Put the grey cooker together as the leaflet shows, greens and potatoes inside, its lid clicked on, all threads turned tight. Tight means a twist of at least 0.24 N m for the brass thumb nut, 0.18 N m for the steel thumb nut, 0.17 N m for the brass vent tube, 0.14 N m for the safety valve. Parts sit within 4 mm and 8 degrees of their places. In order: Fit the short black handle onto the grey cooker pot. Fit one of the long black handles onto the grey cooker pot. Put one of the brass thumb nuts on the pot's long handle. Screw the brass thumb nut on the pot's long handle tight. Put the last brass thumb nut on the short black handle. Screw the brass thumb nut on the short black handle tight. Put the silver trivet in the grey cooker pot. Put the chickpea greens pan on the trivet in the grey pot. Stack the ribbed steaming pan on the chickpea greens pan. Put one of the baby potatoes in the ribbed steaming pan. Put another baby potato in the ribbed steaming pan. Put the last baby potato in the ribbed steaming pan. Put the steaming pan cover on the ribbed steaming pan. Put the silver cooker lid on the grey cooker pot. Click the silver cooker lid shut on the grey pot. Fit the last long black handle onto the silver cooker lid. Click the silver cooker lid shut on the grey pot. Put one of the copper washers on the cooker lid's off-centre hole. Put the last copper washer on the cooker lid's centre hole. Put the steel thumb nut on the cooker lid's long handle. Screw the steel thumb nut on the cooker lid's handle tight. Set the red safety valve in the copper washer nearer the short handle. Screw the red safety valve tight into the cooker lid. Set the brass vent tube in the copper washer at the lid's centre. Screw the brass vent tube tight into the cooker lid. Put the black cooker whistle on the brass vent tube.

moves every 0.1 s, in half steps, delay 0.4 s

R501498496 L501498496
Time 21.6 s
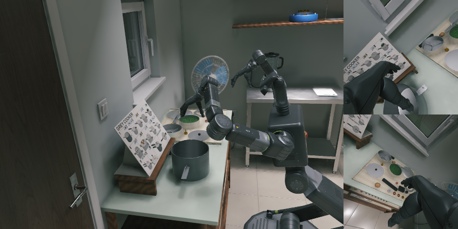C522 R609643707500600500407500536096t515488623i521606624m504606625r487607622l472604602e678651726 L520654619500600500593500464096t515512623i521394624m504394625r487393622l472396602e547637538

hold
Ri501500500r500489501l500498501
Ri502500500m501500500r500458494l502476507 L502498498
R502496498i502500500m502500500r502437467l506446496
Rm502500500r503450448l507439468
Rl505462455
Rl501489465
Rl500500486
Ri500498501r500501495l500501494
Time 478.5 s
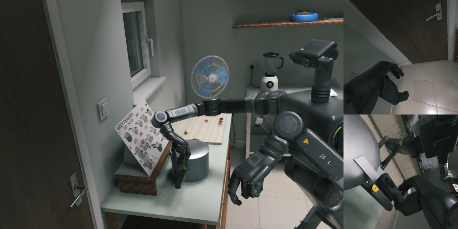C522 R499678537492589454598498480023t516529624i524567625m506566625r490543556l478542551e545633594 L546627405501600500595499533045t515483624i524424625m506423626r490459566l479461560e620621371

R504510503
R502506502
hold
R502496500
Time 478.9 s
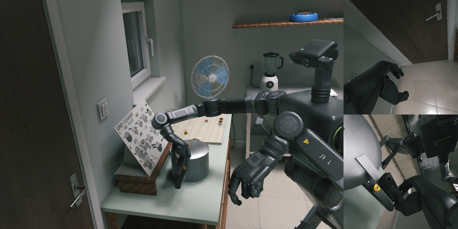C522 R499680537492589454598498480023t516529624i524567625m506566625r490543556l478542551e545633593 L546627405501600500595499533045t515483624i524424625m506423626r490459566l479461560e620621371

hold
hold
hold
hold
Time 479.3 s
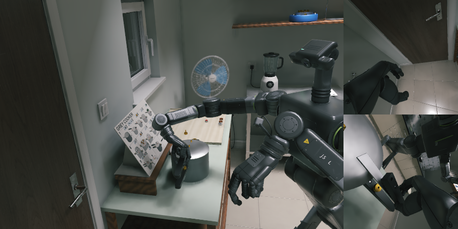C522 R499681537492589454598498480022t515529624i524567625m506566626r490543556l478542551e546634593 L546627405501600500595500533045t515483624i524424625m506423626r490459566l479461560e620621371

hold
R502500500
R502502500
hold
hold
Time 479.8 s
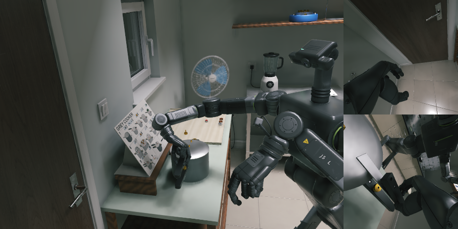C522 R499681537492589455598498480023t515529624i524567625m506566626r490543556l478542551e546634593 L546627405501600500595499532045t515483624i524424625m506423626r490459566l479461560e620621371

R502502498
hold
R500500500
R502498502
hold
R504498503
R504498501
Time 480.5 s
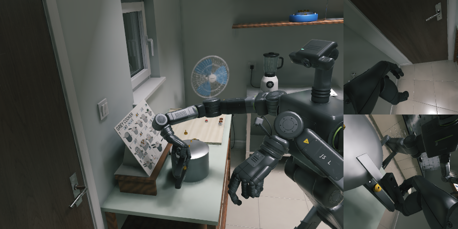C522 R499681537492589454598498480022t515529624i524567625m506566626r490543556l478542551e546634593 L546627405501600500595500533045t515483624i524424625m506423626r490459566l479461560e620621371

hold
R504500501
R504502501
R502502500
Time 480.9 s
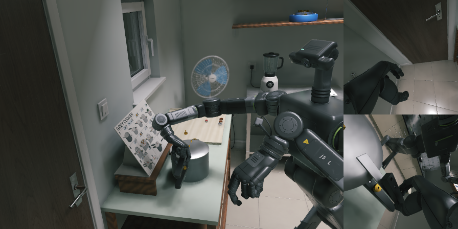C522 R499681537492589454598498480023t515529624i524567625m506566626r490543556l478542551e546634593 L546627405501600500595499532045t515483624i524424625m506423626r490459566l479461560e620621371

hold
hold
R502502498
R501504496
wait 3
R502502498
hold
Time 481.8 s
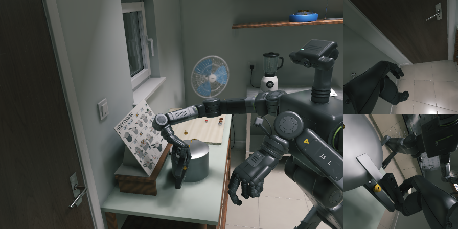C522 R499681537492589454598498480022t515529624i524566625m506566625r490543556l478542551e546634593 L546627405501600500595500533045t515483624i524424625m506423626r490459566l479461560e620621371

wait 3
R500498498
hold
R501498496
R500496498
R498496500
R498496498
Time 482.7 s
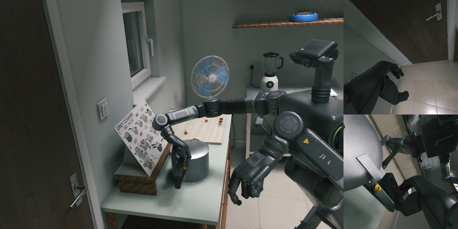C522 R499681537492589454598498480022t515529624i524566625m506566625r490543556l478542551e546634593 L546627405501600500595499533045t515483624i524424625m506423626r490459566l479461560e620621371

R500496500
R502498502
R502500500
Rm500488495
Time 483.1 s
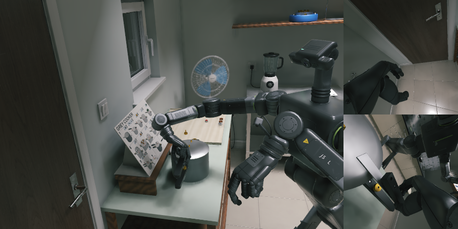C522 R499681537493589455598498480022t516529624i524567625m506566626r490543556l478542551e545634593 L546627405501600500595499533045t515483624i524424625m506423626r490459566l479461560e620621371

R502500498
R502502500
hold
R500502500
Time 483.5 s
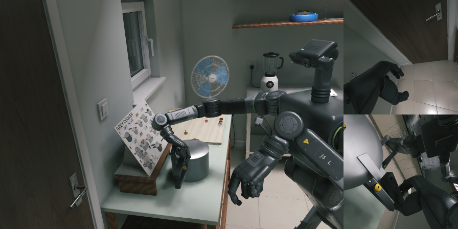C522 R499681537492589454598498480022t516529624i524567625m507566625r490543556l478542551e545634593 L546627405501600500595500533045t515483624i524424625m506423626r490459566l479461560e620621371

hold
R503500505
R505502505
R503500506
R505498505
hold
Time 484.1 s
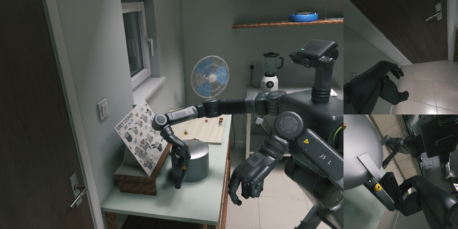C522 R499681537492589454598498480022t516529624i524567625m507566625r490543556l478542551e545634593 L546627405501600500595500533045t515483624i524424625m506423626r490459566l479461560e620621371

R504500501
R502502500
R502502500
R502504500
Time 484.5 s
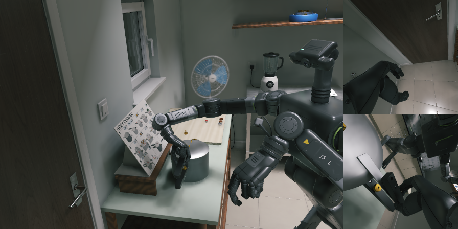C522 R499681537492589454598498480022t516529624i524567625m507566625r490543556l478542551e546634593 L546627405501600500595499533045t515483624i524424625m506423626r490459566l479461560e620621371

hold
R502504498
hold
hold
